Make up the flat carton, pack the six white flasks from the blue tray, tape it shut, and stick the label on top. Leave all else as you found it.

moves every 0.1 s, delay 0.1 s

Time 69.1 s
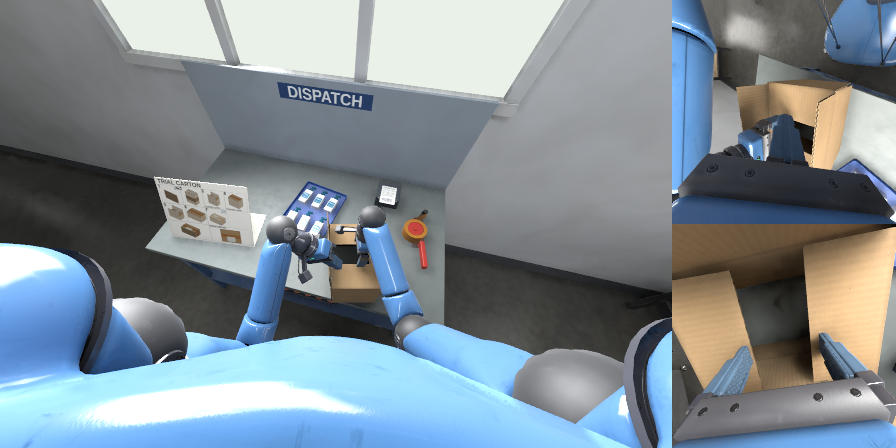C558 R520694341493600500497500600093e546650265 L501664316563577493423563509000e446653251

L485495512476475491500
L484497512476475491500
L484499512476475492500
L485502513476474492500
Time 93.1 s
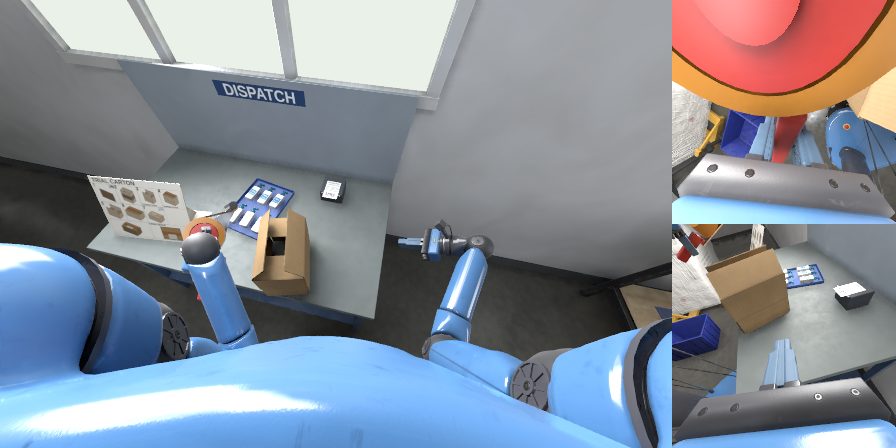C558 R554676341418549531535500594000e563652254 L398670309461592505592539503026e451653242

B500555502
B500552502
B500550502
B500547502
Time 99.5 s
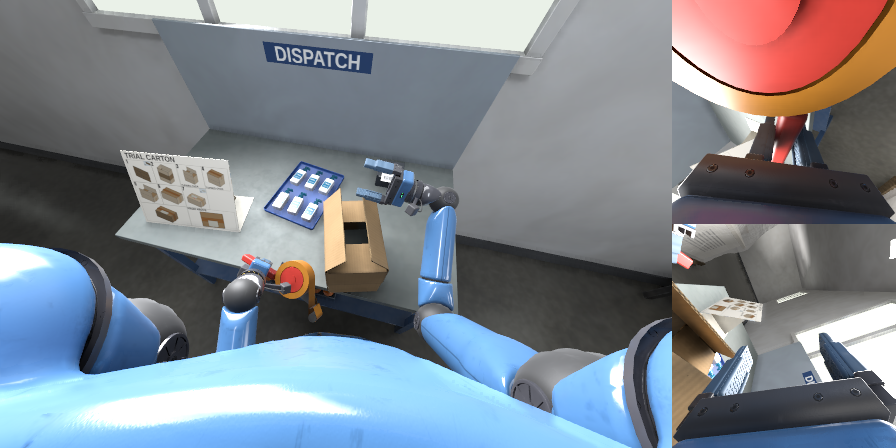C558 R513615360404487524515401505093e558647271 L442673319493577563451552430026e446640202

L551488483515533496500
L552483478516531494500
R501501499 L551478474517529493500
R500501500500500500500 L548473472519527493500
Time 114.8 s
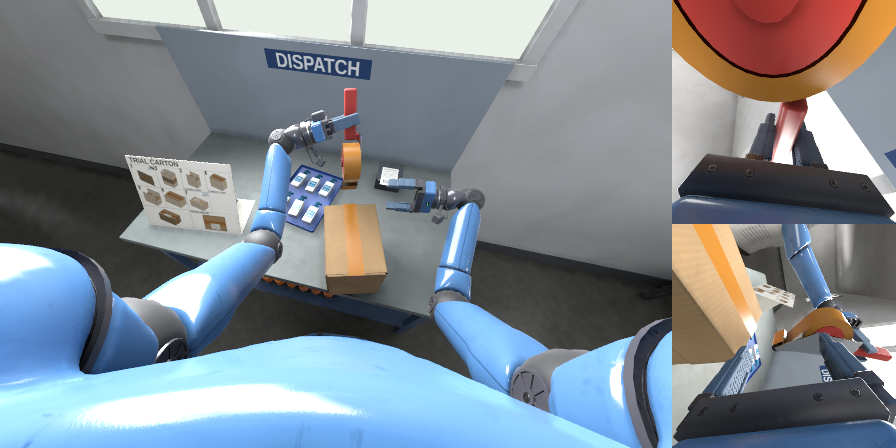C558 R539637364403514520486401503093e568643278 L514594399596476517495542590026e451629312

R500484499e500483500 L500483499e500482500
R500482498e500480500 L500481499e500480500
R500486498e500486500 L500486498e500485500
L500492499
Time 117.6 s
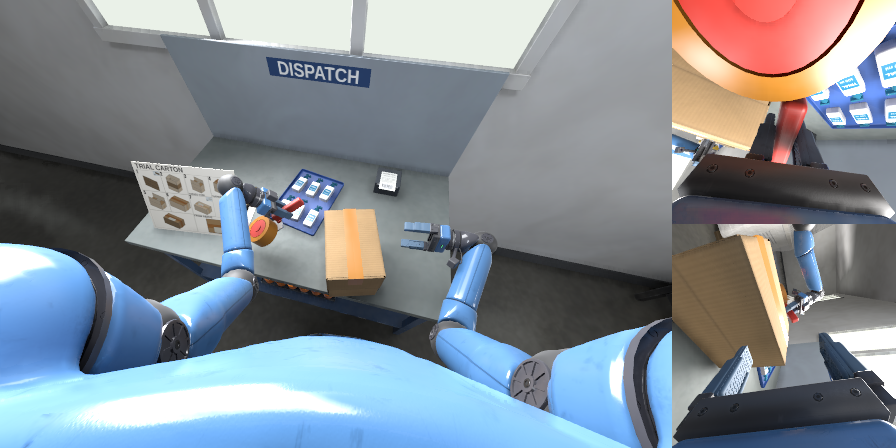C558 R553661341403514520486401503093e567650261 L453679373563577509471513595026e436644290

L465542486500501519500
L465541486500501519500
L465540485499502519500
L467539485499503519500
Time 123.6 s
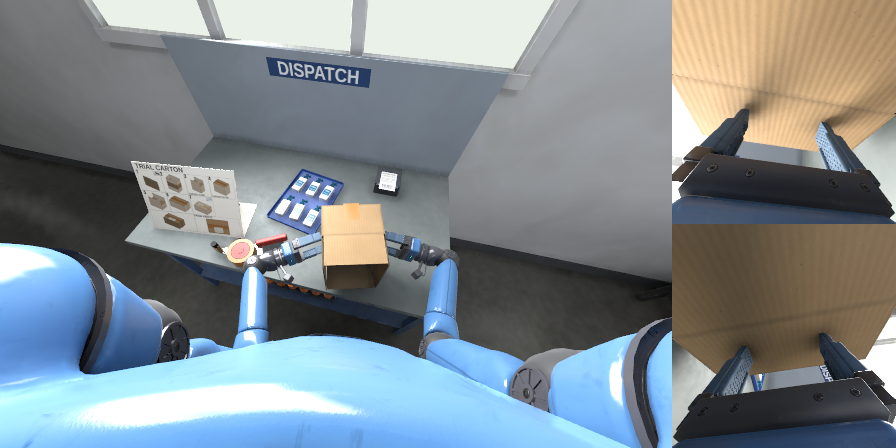C558 R535675343405500531500400500093e560652255 L486675341593500537500600499094e447653244

R493500500473503499500 L505499501473498500500
R493504501474502498500 L505503501474498500500
R493509501474502498500 L505508501474498500500
R493512501473502498500 L505511502473499501500
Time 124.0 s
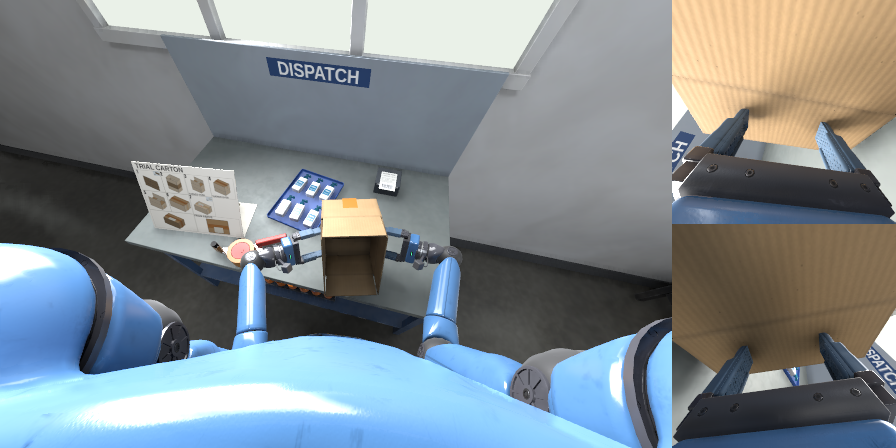C558 R535676344407515532499408539093e559652252 L486676342591515538501592460094e448653243

R493512501473501498500 L505512502473499501500
R493514501473501498500 L505513502473499500500
R493516500473501498500 L505515501473500500500
R493517500473501499500 L505516501473500500500
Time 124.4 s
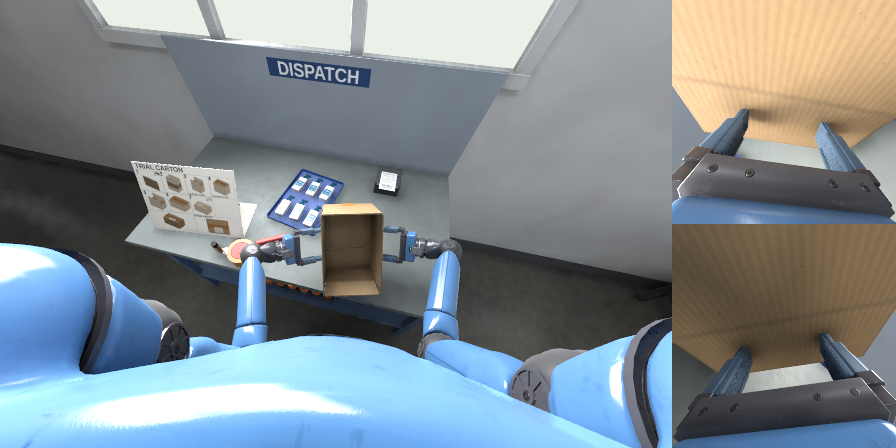C558 R535681344408530526498431573093e560652255 L485682343590530530502568427094e447653247

R493519500473500499500 L505518501473500500500
R493521501473500499500 L505521502473500500500
R493525501473500499500 L505524502473500500500
R493528500474500500500 L505527501474500500500
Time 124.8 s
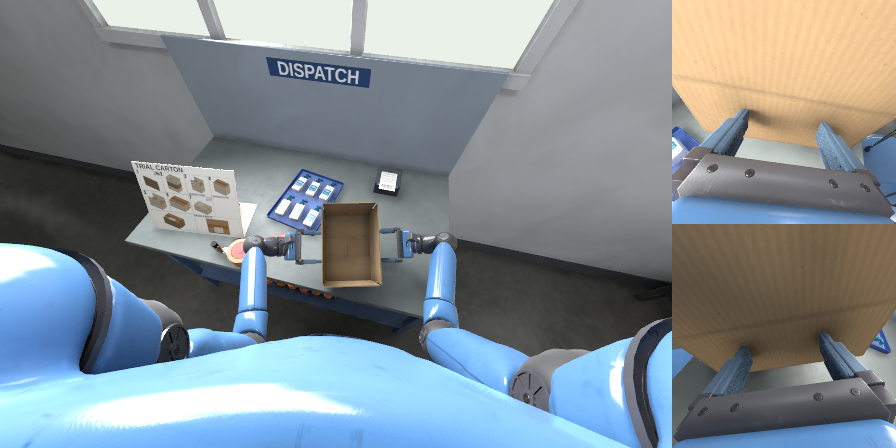C558 R534689345409540513498466594093e562650263 L485690344590540516502534406094e445653256

R493529499476500500500 L505528500476500499500
R494524499484500499500 L505523499484500499500
R495516499493500499500 L504516499
R503508498 L497508499498500500500
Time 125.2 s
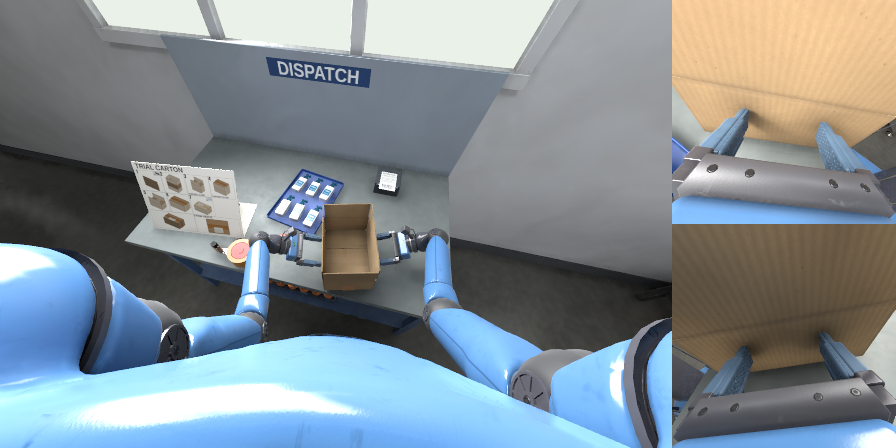C558 R534700345409542499498498600093e565645274 L485701344591542502502501400094e443652267

R512500498 L488499499
R521485500 L479484499
R523473501 L476473499
R515480500 L485480499
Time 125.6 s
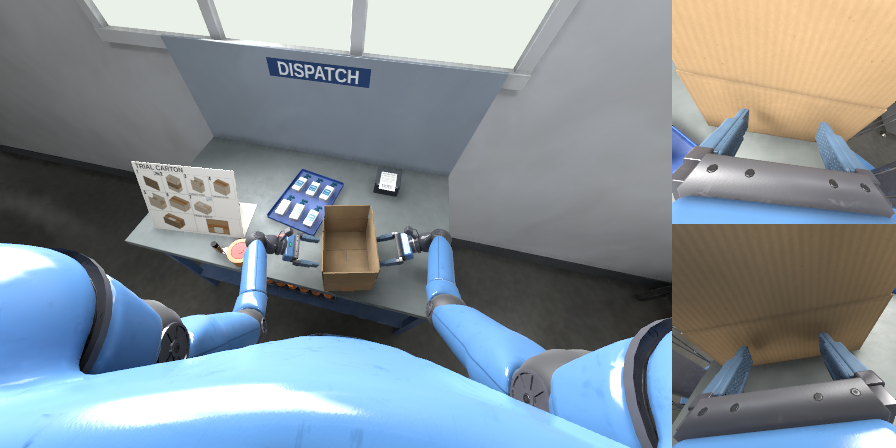C558 R539700345409543499498500600093e567645276 L480700344591542501502499400094e442652268

hold
R500499500 L500499500
R500499501
hold
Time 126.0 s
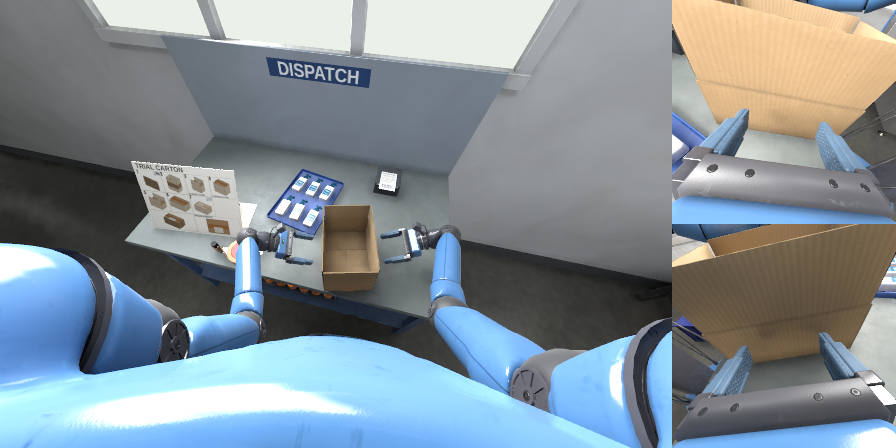C558 R543695345410543499499500600093e568645275 L476695344591542501502500400094e442652267

hold
hold
R500500500
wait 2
R518499499499513498500 L485501507507510507462
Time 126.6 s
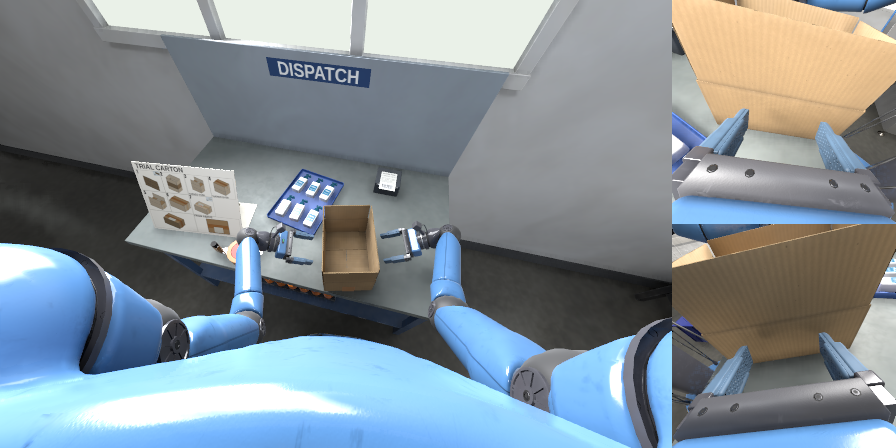C558 R543695345410543499499500600093e568645275 L476695344591542501502500400094e442652267

R536497498498527496500 L470503513515521515500
R543497496497533495500 L463503516517525517500
R543497496497533495500 L461504516517525518500
R543497496497532495500 L460504518517525518500
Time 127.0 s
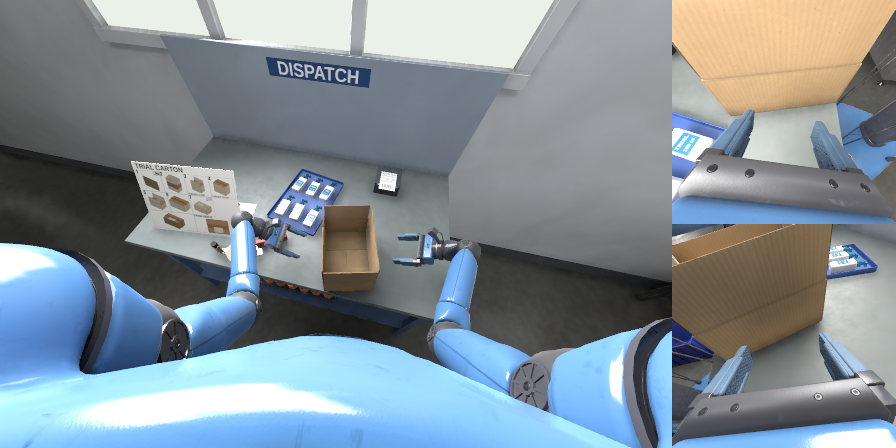C558 R558694344418549531537502593093e566650261 L463696349579560487471517406073e438649279

R543497496497533495500 L461504519517525518500
R544497496498533495500 L462503518516525518500
R542496495498530495500 L462502517515526518500
R527497496499519497500 L460499516514527518500
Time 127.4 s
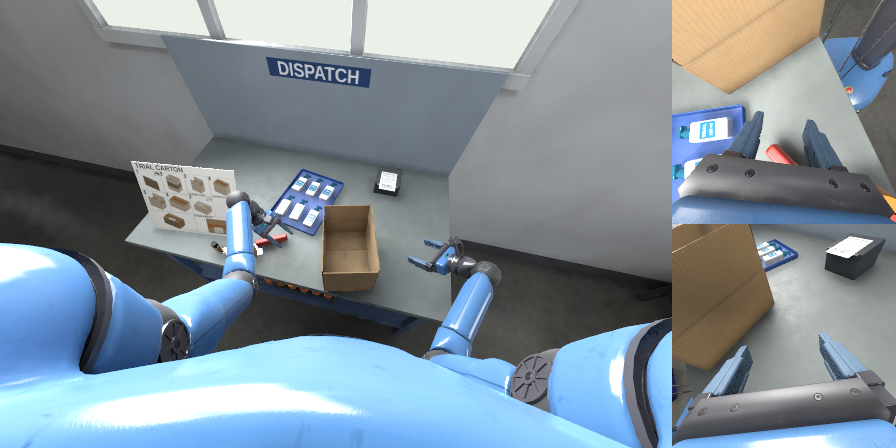C558 R577692342446556563576501565093e559653245 L447698357553582480433525430056e436644290

L458496515512528517500
L457496513510529517500
R500501500 L455498511508530516500
L453500507506531515500
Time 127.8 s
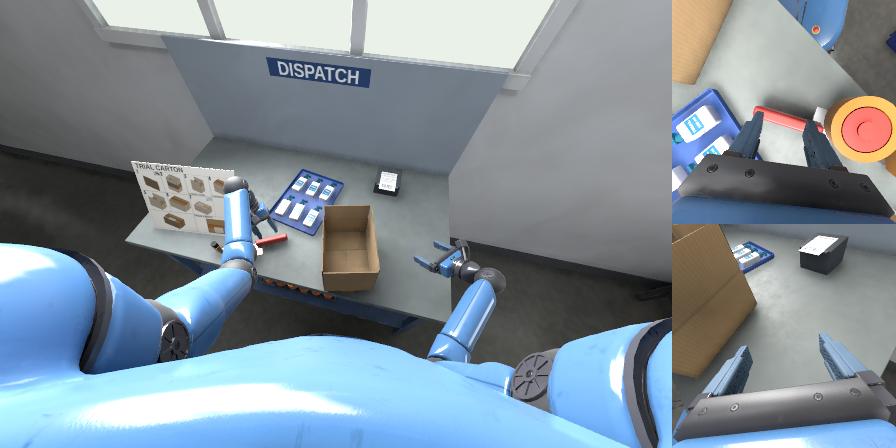C558 R582692341454557568583500556093e556653242 L425697363518596479404512474056e434639298

L455501505505529514500
L472501502503518509500
L490500500
L498500500500501501500
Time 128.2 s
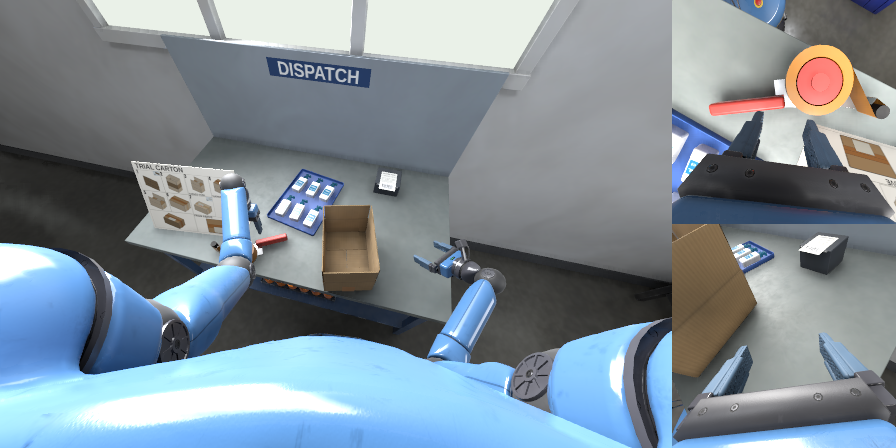C558 R582692342454557568583500556093e556653242 L413697365500598481400500502056e434639299

hold
hold
B500500499
B501501491
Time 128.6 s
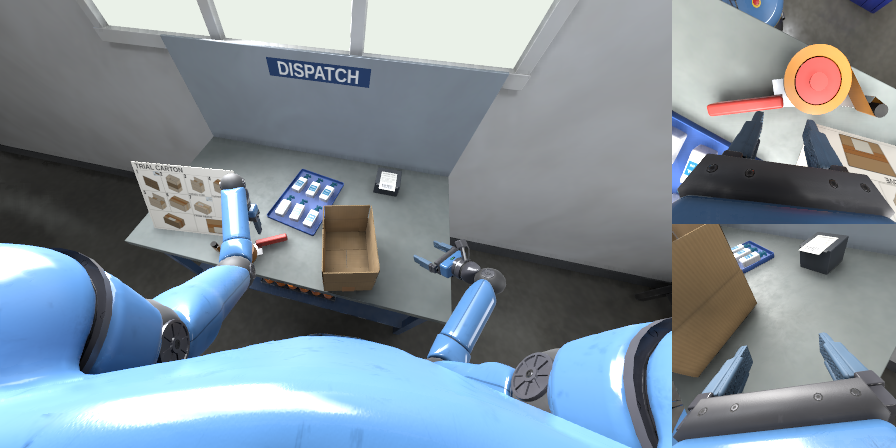C558 R582692341454557568583500556093e556653242 L413697365499598481400500502056e433639299

B503502477
B505504461
B506505448
B507506438
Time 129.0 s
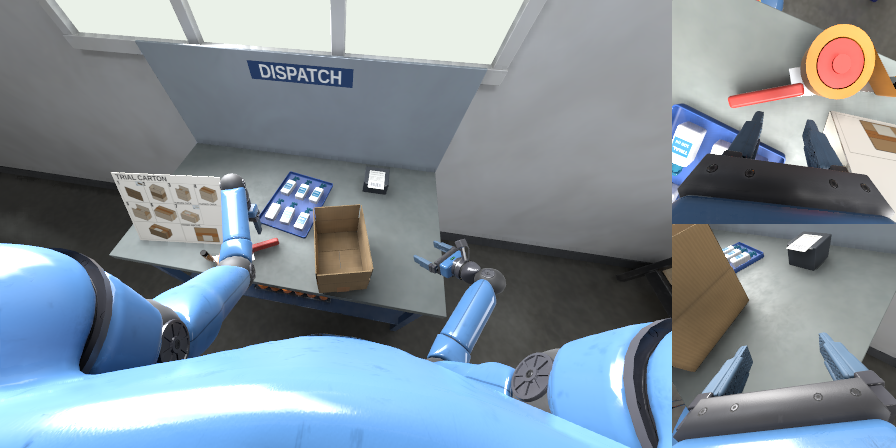C558 R582692342454557568583500556093e556653243 L413697365500598481400500502056e432639297

B508506433
B508506433
B508505438
B507505447
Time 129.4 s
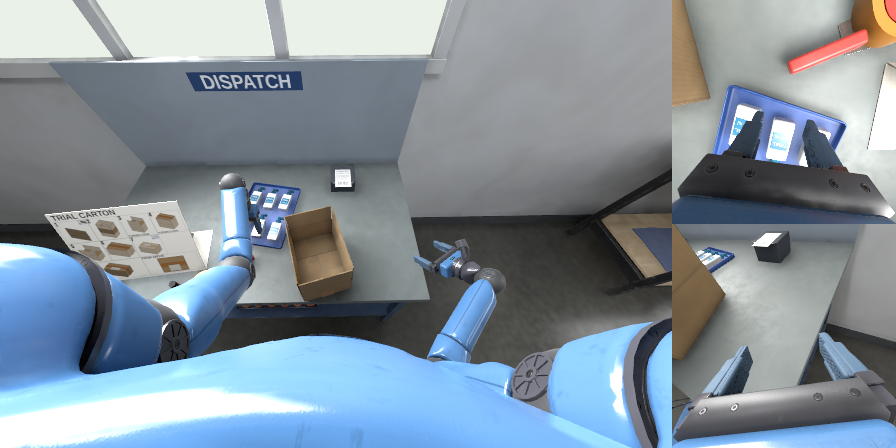C558 R582692341454557568583500556093e556653243 L413697365499598481400500502056e432639297

B505504458
B503502473
hold
hold
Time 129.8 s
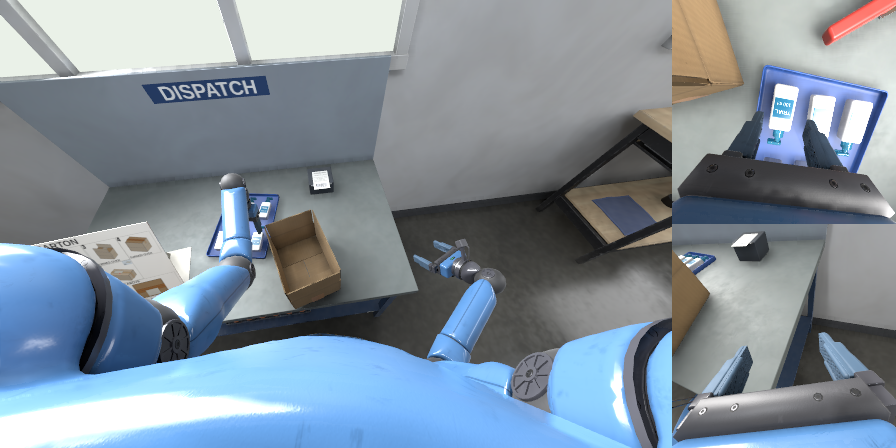C558 R582692341454557568583500556093e556653242 L413697365499598481400500502056e433639298

hold
hold
hold
L500502500
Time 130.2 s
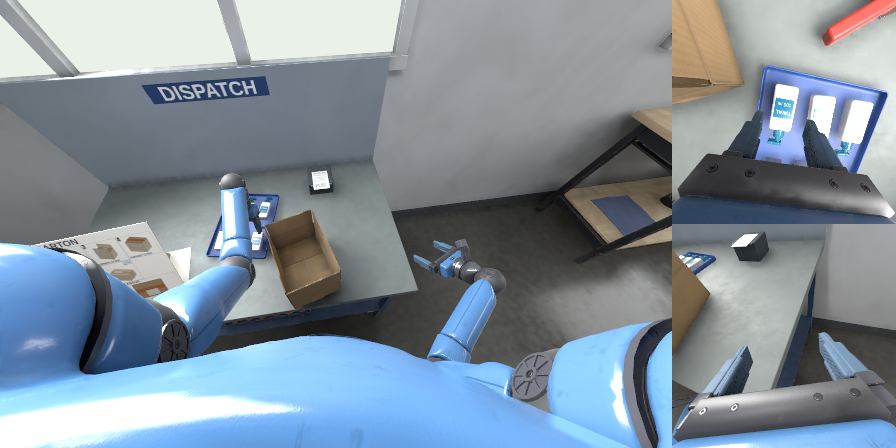C558 R582692342454557568583500556093e556653242 L413697365499598481400500502056e434639299

L500511499
L500521497
L500526497
L500526498
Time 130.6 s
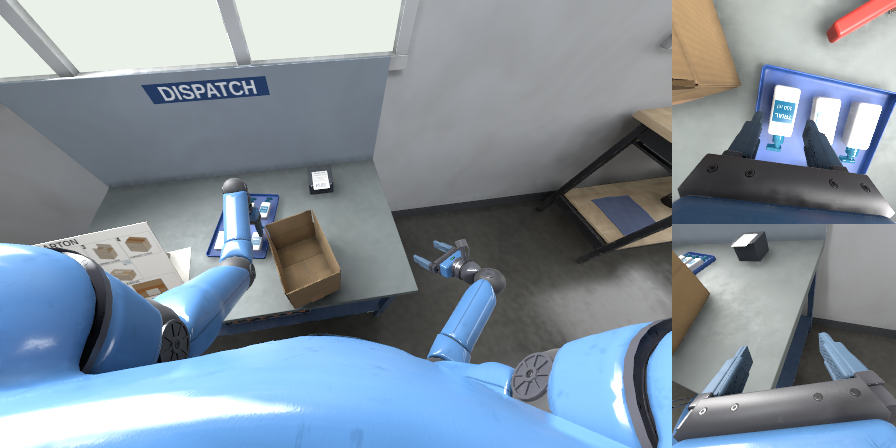C558 R582692341454557568583500556093e556653242 L413703364499598481400500502056e433639298

L500524499
L500522500
L500517500
L500510500500500500478
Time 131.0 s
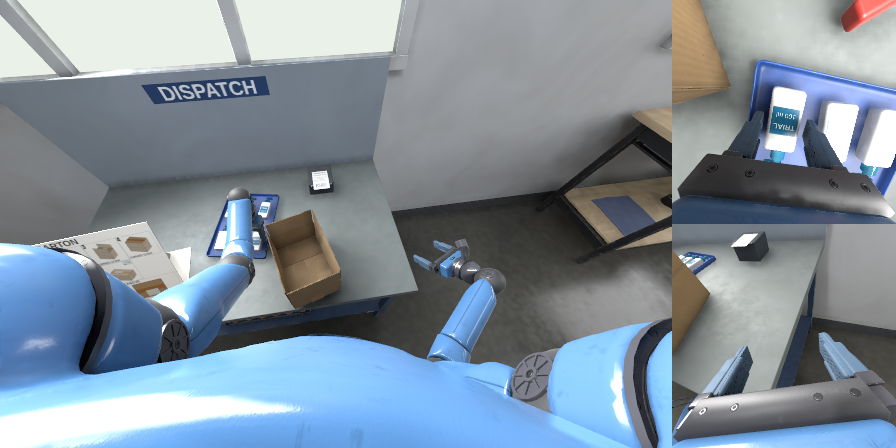C558 R582692341454557568583500556093e556653242 L413714364500598481400500502056e433638300

L499504500
hold
L500500500
hold
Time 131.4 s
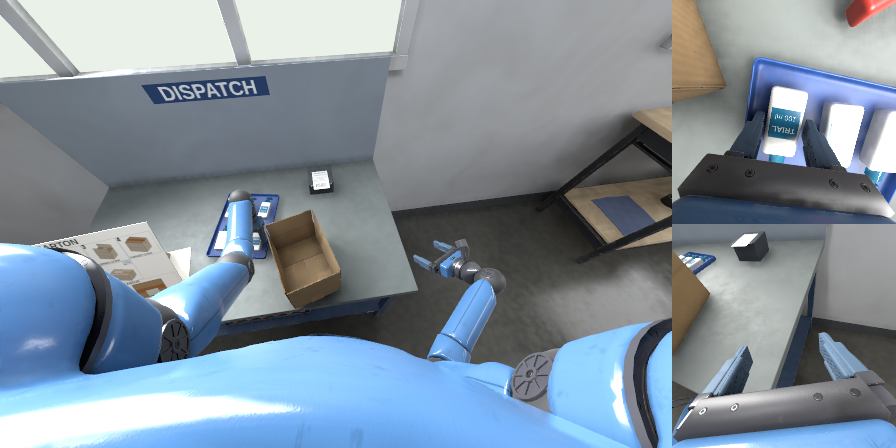C558 R582692341454557568583500556093e556653242 L413716364500598481400500502046e433637301

hold
L500498500
L500492500
L500484500
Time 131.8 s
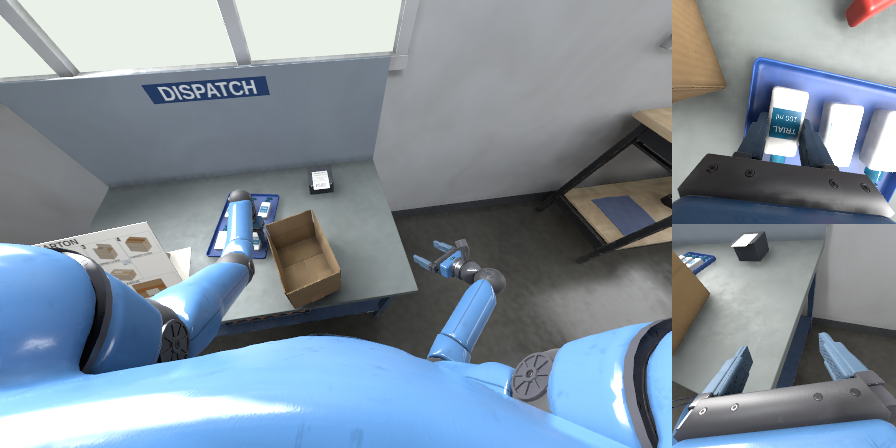C558 R582692341454557568583500556093e556653242 L413715364499598481400500502043e433637301

L500473499
L501464501501501500500
L507459506503506502500
L513456512506513504500
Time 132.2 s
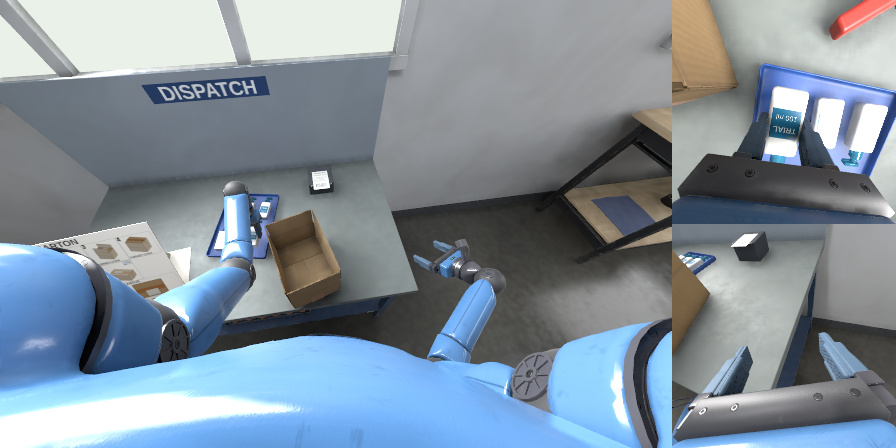C558 R582692341454557568583500556093e556653242 L413702364499598482400499504043e434639298

L517454515508517506500
L518454514509518507500
L518454511510519508500
L520454508511521509500
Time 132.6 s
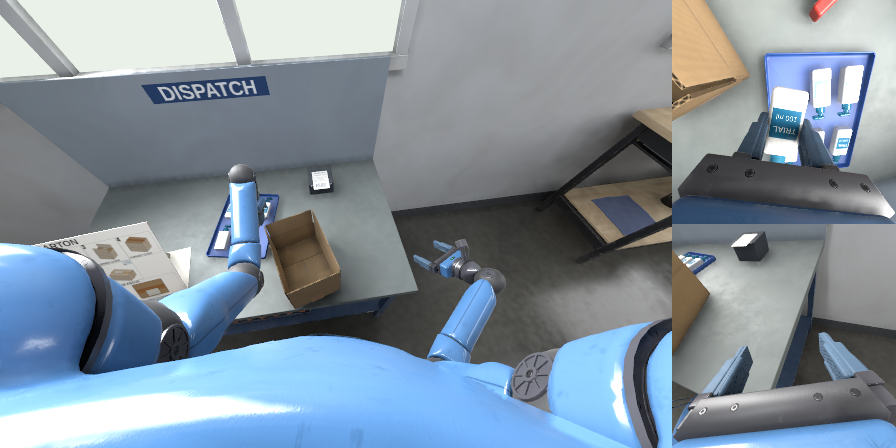C558 R582692341454557568583500556093e556653242 L420682370487599497405488528043e439641295

L522455504513522510500
L525457499513522510500
L529462492512522508500
L533467486511521507500
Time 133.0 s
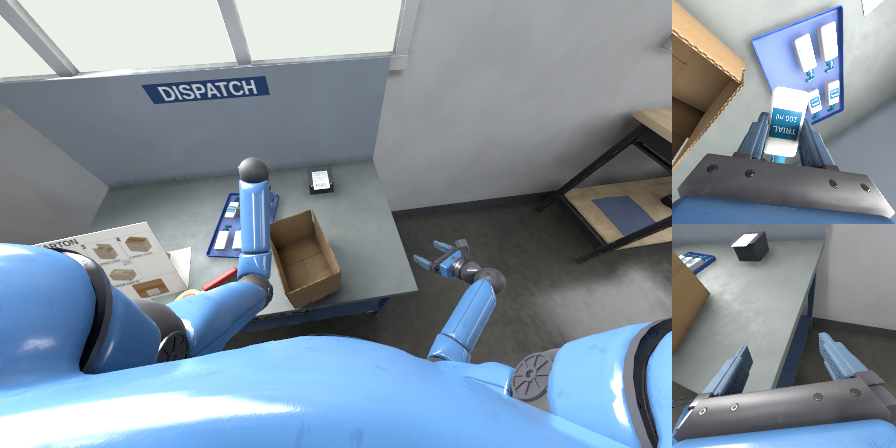C558 R582692341454557568583500556093e556653242 L431663371476594522421467553043e445645289

L537477479509519505500
L539487474506517502500
L540497470503515499500
L540504468501514498500
